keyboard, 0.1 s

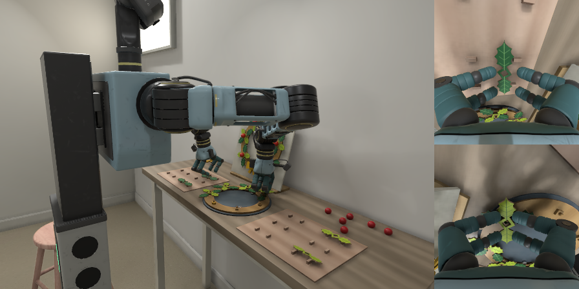R 170 380 907, -1 100 0, -40 0 -92, 14, tips 19 -15 109, 19 15 108, -19 16 108, -19 -15 109. L -26 380 1101, 18 98 6, 75 -18 63, 27, tips 19 21 109, 19 -22 109, -19 -22 109, -19 22 109. Base. Camera 397, 0 22 98, 100 -1 0

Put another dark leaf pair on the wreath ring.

R> d1 f3 w1 x14 L> f5 w1 x1
